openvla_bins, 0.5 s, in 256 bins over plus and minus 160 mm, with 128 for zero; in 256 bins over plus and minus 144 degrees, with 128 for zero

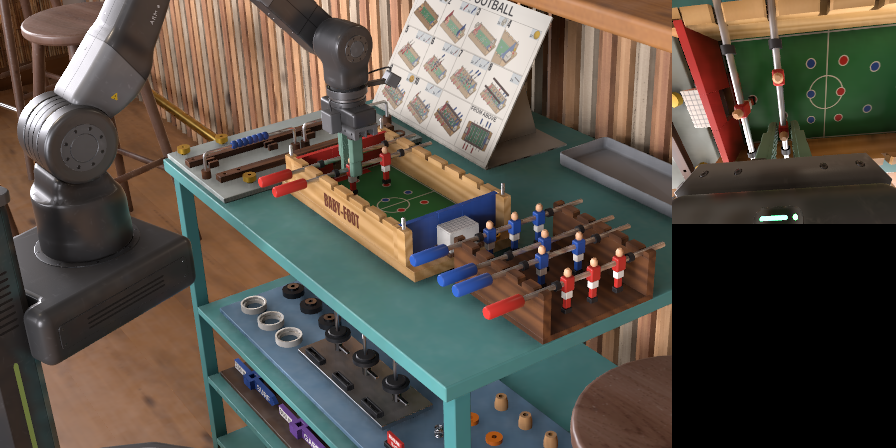R 28 -100 1963, 6 89 46, 52 36 -78, 18. Base. Camera 897, -7 -88 -46

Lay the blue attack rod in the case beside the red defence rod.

127 119 123 128 128 128 54 128 128 128
